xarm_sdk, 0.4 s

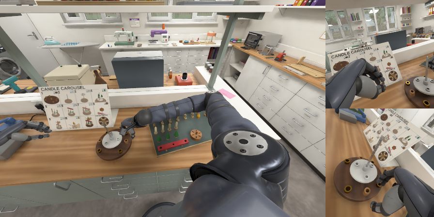R 512 -146 104, 4 16 -99, 98 18 7, 48, tips 15 15 124, 24 78 125, 7 79 125, -10 40 66, -21 39 60. L 685 152 212, -9 -62 -78, -69 60 -40, 5, tips 15 -37 125, 21 -57 126, 4 -57 126, -12 -57 122, -28 -60 109. Base. Head -41 43. Camera 112 -55 639, 55 -48 -68, -66 -75 0
right.set_servo_cartesian([511.8, -145.6, 104.1, 175.8, -8.7, 100.8])
right.set_gripper_position(428)
right.move_thumb(14.9, 15.3, 124.0)
right.move_index(24.1, 78.3, 125.4)
right.move_middle(6.6, 79.0, 125.1)
right.move_ring(-9.9, 40.0, 66.0)
right.move_little(-21.1, 39.0, 59.6)
left.set_servo_cartesian([684.8, 152.4, 211.9, -152.5, -29.0, -145.4])
left.set_gripper_position(42)
left.move_thumb(15.0, -37.1, 124.5)
left.move_index(21.0, -56.6, 125.5)
left.move_middle(4.1, -57.0, 125.6)
left.move_ring(-12.5, -57.5, 121.9)
left.move_little(-27.8, -59.8, 109.3)
base.move(0.0, 0.0, 0.0)
head.move(-41.4, 43.0)

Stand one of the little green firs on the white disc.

right.set_servo_cartesian([485.8, -178.3, 105.6, 175.7, -6.7, 117.7])
right.move_thumb(14.9, 15.2, 124.0)
right.move_index(24.0, 78.4, 125.3)
right.move_middle(6.5, 79.3, 125.1)
right.move_ring(-10.0, 40.0, 66.1)
right.move_little(-21.6, 39.3, 59.4)
left.set_servo_cartesian([684.8, 152.5, 211.6, -152.6, -29.0, -145.4])
left.set_gripper_position(46)
left.move_thumb(14.7, -36.3, 125.1)
left.move_index(21.0, -56.8, 125.6)
left.move_middle(4.1, -57.1, 125.6)
left.move_ring(-12.5, -57.4, 121.9)
left.move_little(-27.8, -59.0, 109.3)
head.move(-41.3, 43.0)
